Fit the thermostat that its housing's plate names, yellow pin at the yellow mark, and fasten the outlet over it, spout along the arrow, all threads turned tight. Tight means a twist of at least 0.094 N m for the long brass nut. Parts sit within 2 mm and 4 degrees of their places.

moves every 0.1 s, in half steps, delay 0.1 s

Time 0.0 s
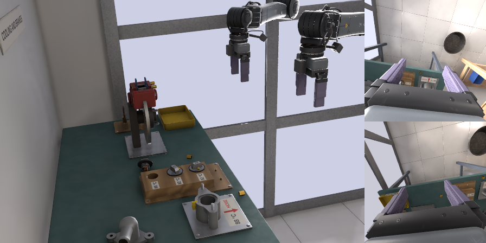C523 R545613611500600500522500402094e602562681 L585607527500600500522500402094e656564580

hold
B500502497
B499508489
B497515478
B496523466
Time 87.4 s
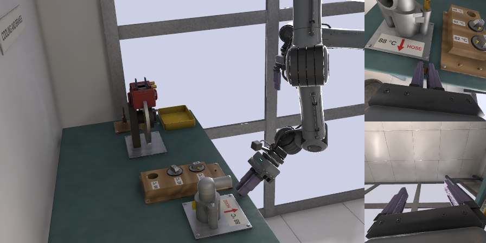C523 R597635638500600500407500462094e676584594 L531674514428567481475500597014e570568484

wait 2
L500494500
L500484500502500499500
L499468498504498500500
L497452493507496501500
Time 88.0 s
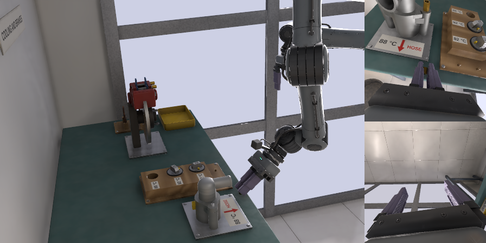C523 R597635638500600500407500462094e676584594 L531673514428567481475500597014e569567483

L494434487515490500500
L489418481527484501500
L483408472538480501500
L482406469544476500500
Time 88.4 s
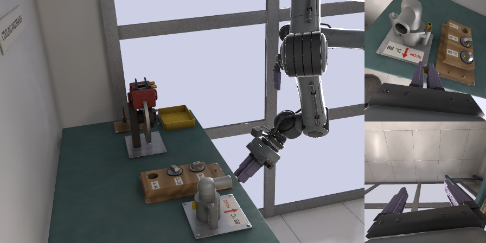C523 R597635638500600500407500462094e676584593 L530658511429569484467488594014e564557473

L482420471543476498500
L485440476540476497500e424412482
L487452477542476496500e380426521
L483462472546472495500e362440554
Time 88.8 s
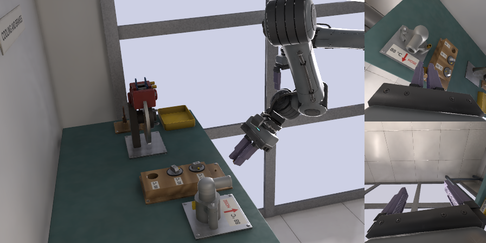C523 R597635638500600500407500462094e676584593 L527641505433574495451460577014e550535464

L478472466549468491500e379446563
L478484462554464489500e409454556
L478494457557460485500e437464546
L478500455560458482500e457478537
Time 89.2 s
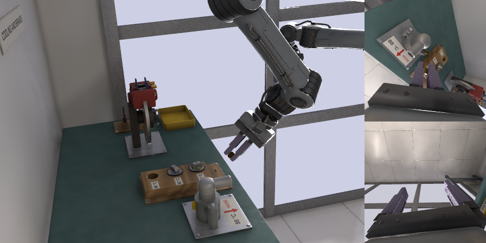C523 R597635638500600500407500462094e676584594 L523634498437577508433440544014e524523476

L476502456563454478500e466488533
L475506454563452474500e478500525
L474512452564452471500e494514511
L474522452563452469500e514522492
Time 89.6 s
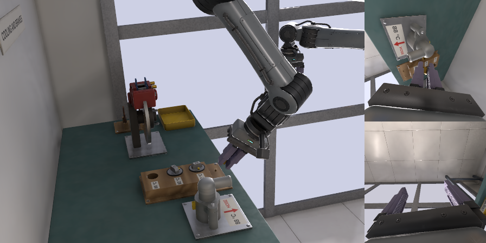C523 R597635638500600500407500462094e676584594 L517635488444579525417444490014e517520483

L477536453559452465500e534532474
L480546456554456465500
L483552466544466471500
L488550474530476478500
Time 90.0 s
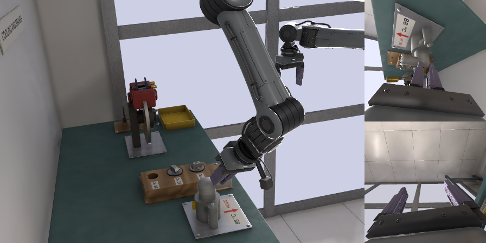C523 R597635638500600500407500462094e676584593 L512642478452576543420481443014e524527478

L492544486516486486500
L493534494506492495500
L497520497
L499510498
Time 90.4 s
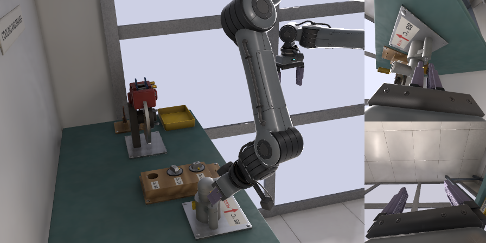C523 R597635638500600500407500462094e676584593 L510652474455574549426500433014e534536474

hold
hold
hold
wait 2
L500504500
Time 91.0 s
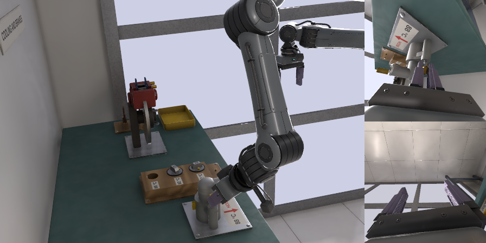C523 R597635638500600500407500462094e676584594 L510653474455574549426500432014e535537474

L501508502
L501510502
L500512500
L500512500
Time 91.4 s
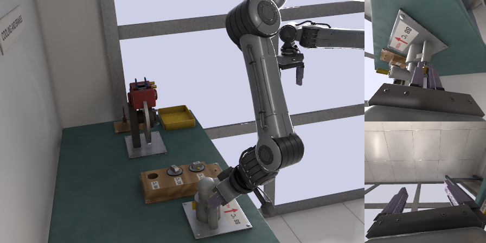C523 R597635638500600500407500462094e676584594 L510655474455575549426499432014e536539474

L500510500
L500508500
L500506500
hold
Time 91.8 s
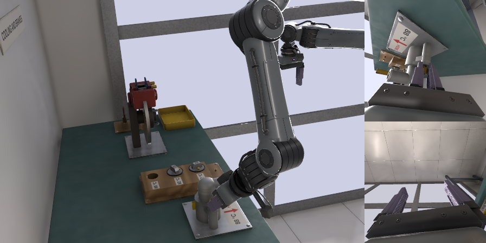C523 R597635638500600500407500462094e676584594 L510657474454574549426500432014e537541474

hold
L502502499500500500510
L502502499500500500505
hold
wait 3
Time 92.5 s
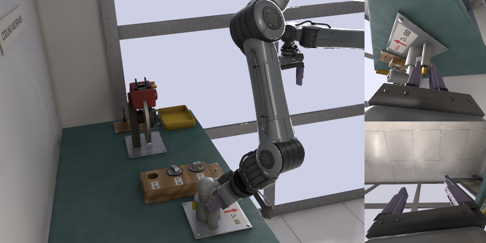C523 R597635638500600500407500462094e676584594 L510657474454574549426500432019e538541474

L497498499
L500492500
L500484500498498496500
L498478501495494489500
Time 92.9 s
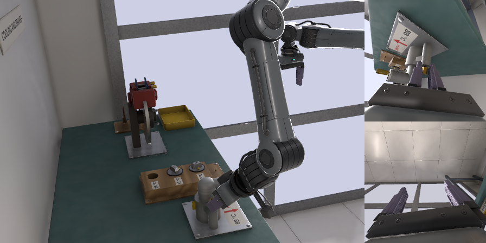C523 R597635638500600500407500462094e676584594 L510657474454574549426500432019e537540474

L495480502488486474500
L495486504481474458500e395428563
L496492506472464447500
L495494504462456440500
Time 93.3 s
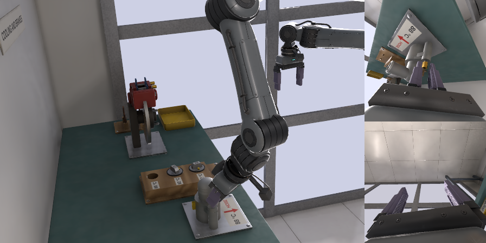C523 R597635638500600500407500462094e676584593 L510653475465586537436507424019e521528481

L500498500460456446500
L500502500466464458500
L503508501477476473500
L500514500487488486500
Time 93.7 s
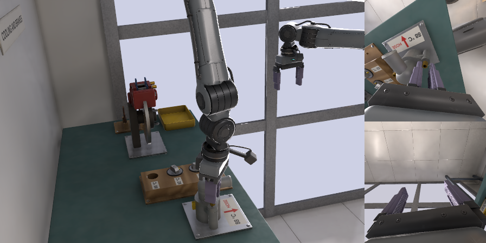C523 R597635638500600500407500462094e676584594 L509652475494600506464503407019e505513498

L500514500
L498512501
L500508500500500500489
hold
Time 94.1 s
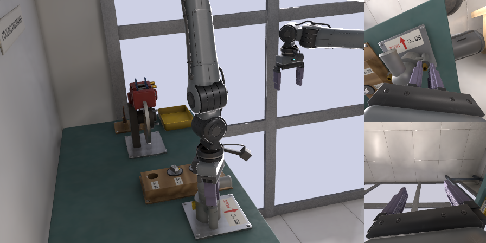C523 R597635638500600500407500462094e676584594 L509655475500600500470500405019e505513499

hold
hold
hold
hold
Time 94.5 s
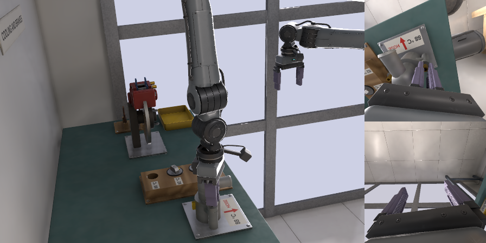C523 R597635638500600500407500462094e676584594 L509655475500600500470500405013e505514498

hold
L497500499500500500495
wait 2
L497500499498520501500
L497500499498546501500
L498500501500574500500
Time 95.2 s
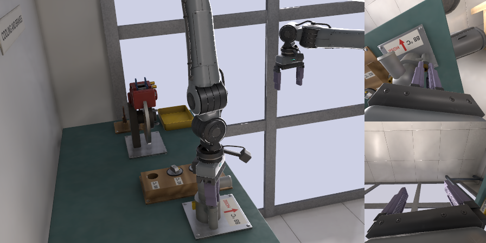C523 R597635638500600500407500462094e676584594 L509655475500600500459500409012e505514498

L498500501500598500500
L498500501500608500500
L500500500500610500500
L500500500500610500500
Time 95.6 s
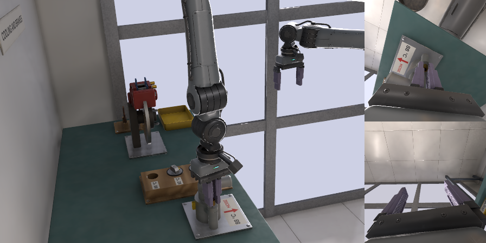C523 R597635638500600500407500462094e676584594 L509655475500600499408500460012e505514498

L500500500500610500500
L501500502500610500500
L501500502500610500500
L501500502500610500500
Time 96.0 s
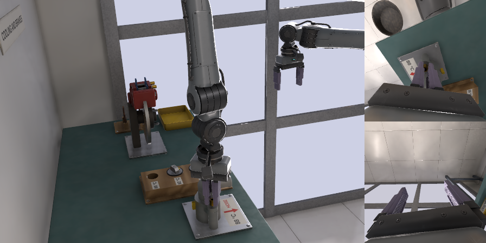C523 R597635638500600500407500462094e676584594 L509655475500600500409500542012e505514499

L503500501500610500500
L503500501502610499500
L503500501500610500500
L503500501500608500500
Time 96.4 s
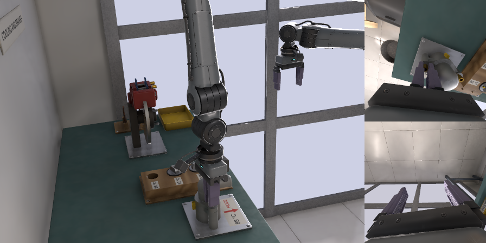C523 R597635638500600500407500462094e676584594 L508656475499600500471500596012e505514499

L502500499499610498500
L504500498499610498500
L504500498500610500500
L504500498500610500500
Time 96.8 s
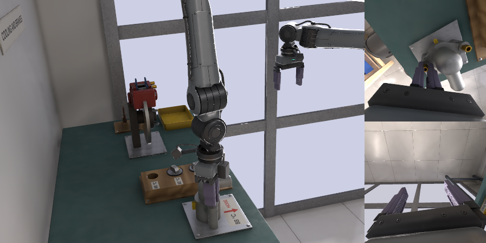C523 R597635638500600500407500462094e676584594 L509656475500600500552500585012e505514499

L504500498499610498500
L503500497499610498500
L503500497499610498500
L501500497500610500500
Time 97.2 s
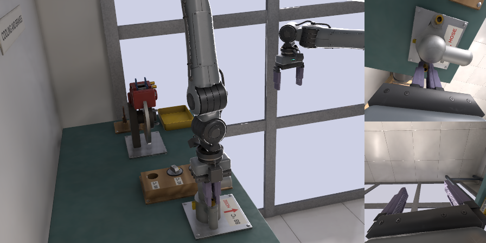C523 R597635638500600500407500462094e676584594 L509656476500600501598500518012e505514499

L501500497500606500500
L501500497498584501500
L501500497498558501510
L501500497499530498506
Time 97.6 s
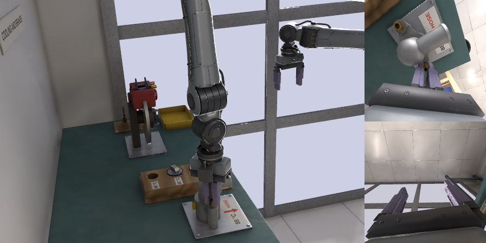C523 R597635638500600500407500462094e676584594 L509656476500600500586500450012e505514499

hold
hold
L498500501
hold
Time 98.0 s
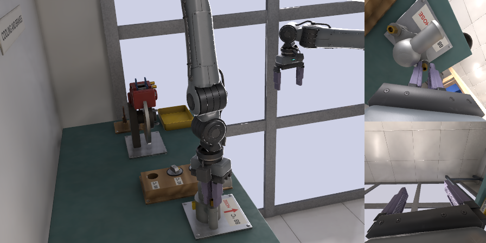C523 R597635638500600500407500462094e676584594 L509656475501600500582499443018e505514499

hold
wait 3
L500494500500478500500
L500488500500452500500
L500492500498422501500
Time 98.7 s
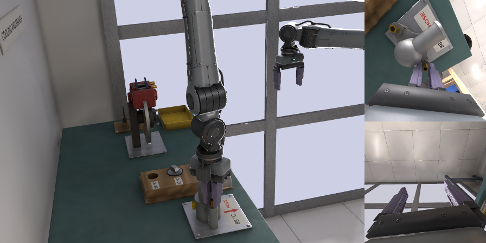C523 R597635638500600500407500462094e676584594 L509655475501600500586499449018e505514499

L500498500498398501500
L500500500501388502500
L500500500501386502500
L500500500500386500500
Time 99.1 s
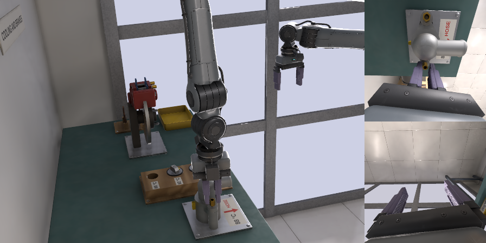C523 R597635638500600500407500462094e676584594 L509654475500600500599500517018e505513499

L501500502500386500500
L500500500500386500500
L500500500500384500500
L500500500500384500500
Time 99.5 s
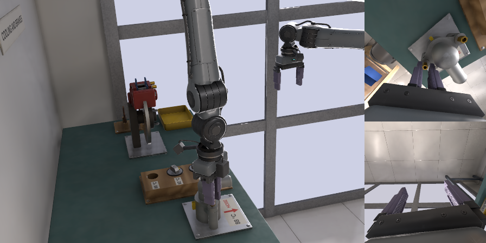C523 R597635638500600500407500462094e676584594 L509654475500600500550500587018e505513499

L500500500500386500500
L500500500500386500500
L500500500500386500500
L500500500500386500500
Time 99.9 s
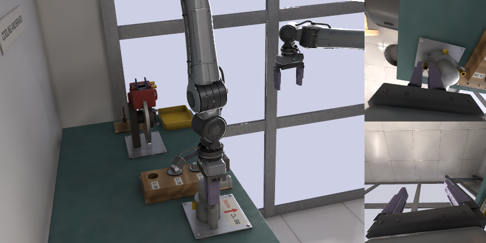C523 R597635638500600500407500462094e676584594 L509654475500600500464500593018e505513499

L500500500500386500500
L500500500500386500500
L500500500500384500500
L500500500500384500500
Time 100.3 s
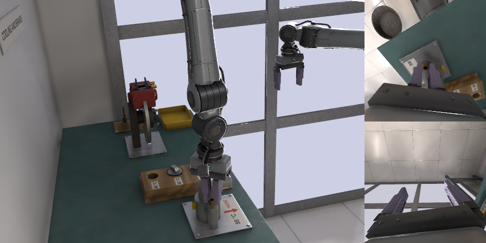C523 R597635638500600500407500462094e676584594 L509654475500600500405500533018e505513499

L500500500500386500500
L500500500500386500500
L500500500500386500500
L500500500500386500500
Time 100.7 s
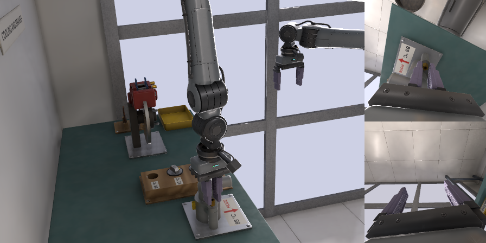C523 R597635638500600500407500462094e676584594 L509654475500600500415500448018e505513499

L500500500500390500500
L500506500500412500500
L500510500500440500489
L502508499500468500500
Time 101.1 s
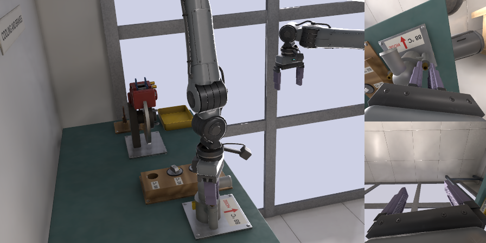C523 R597635638500600500407500462094e676584594 L509655475500600500477499403018e505513499

hold
hold
hold
hold
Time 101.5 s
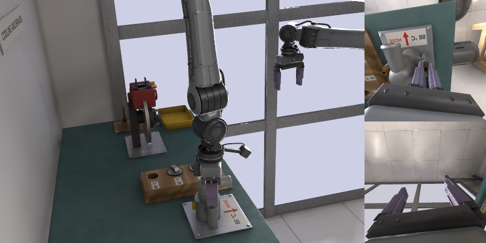C523 R597635638500600500407500462094e676584594 L509656475500600500491500400012e505514498

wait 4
L497500499
L497500497
L497500497500500500500
hold
hold
L497500497500522500500
L497500497500548500500
L497500497500578500500
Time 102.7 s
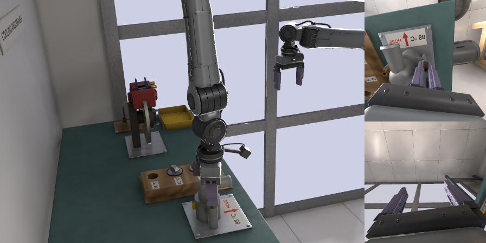C523 R597635638500600500407500462094e676584594 L509656475500600500484500401012e505514498

L497500499500602500500
L497500499500614500500
L497500499500616500500
L497500499500614500500
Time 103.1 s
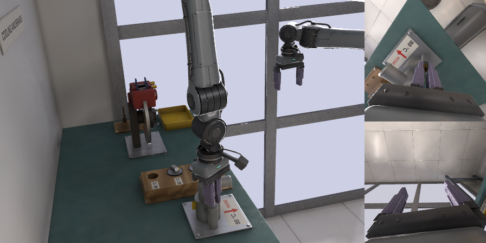C523 R597635638500600500407500462094e676584594 L509656475500600500423500436012e505514498

L498500501501614502500
L498500501501614502500
L500500500500614500500
L500500500500616500500
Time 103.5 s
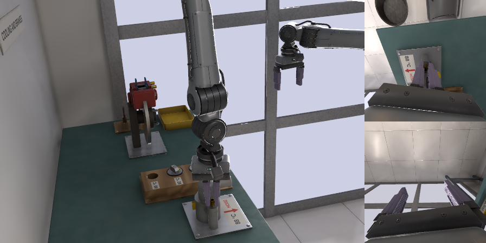C523 R597635638500600500407500462094e676584594 L509656475500600500402500518012e505514498

L500500500500614500500
L502500499500614500500
L502500499500614500500
L502500499500614500500
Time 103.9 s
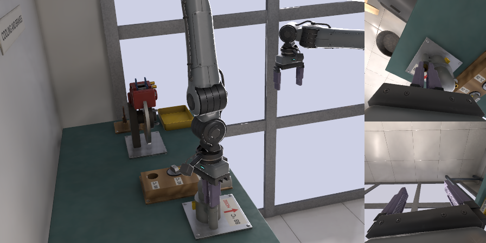C523 R597635638500600500407500462094e676584594 L508656475500600500451500587012e505514499

L502500499500614500500
L502500499500614500500
L503500497500614500500
L503500497500616500500
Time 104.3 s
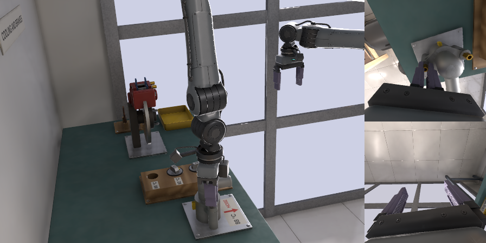C523 R597635638500600500407500462094e676584594 L508656475500600500536500593012e505514499

L503500497500616500500
L503500497500614500500
L502500495500614500500
L500500496500614500500
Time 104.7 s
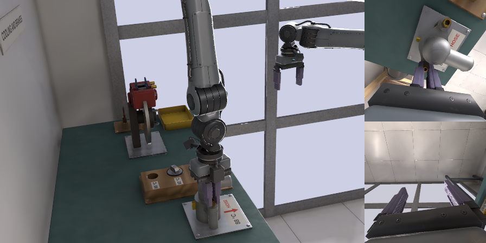C523 R597635638500600500407500462094e676584594 L509656476500600501595500532012e505514499

L500500496498610501500
L500500496498588501500
L499500494500560500510
L499498494500532500506
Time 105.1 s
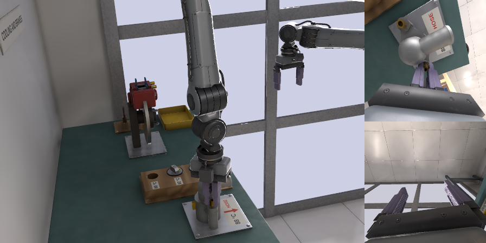C523 R597635638500600500407500462094e676584594 L509656476500600501589500455012e505514499

hold
hold
L498498496498500501500
L498500501
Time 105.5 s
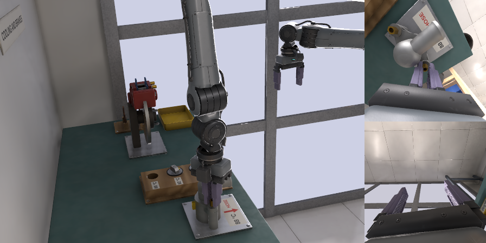C523 R597635638500600500407500462094e676584594 L509656475501600500582500443023e505514499

hold
hold
hold
hold
hold
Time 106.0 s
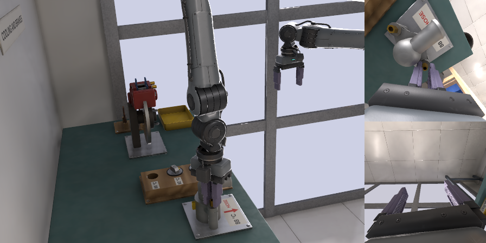C523 R597635638500600500407500462094e676584594 L509656475500600500582500442018e505514499

L501500502
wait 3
L500494500500478500500
L500490500500452500500
L500492500500422500500
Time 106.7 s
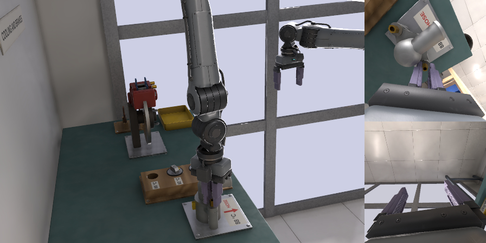C523 R597635638500600500407500462094e676584594 L509655475500600500586500448018e505514499

L500498500500398500500
L500500500500388500500
L500500500500386500500
L501500502500384500500
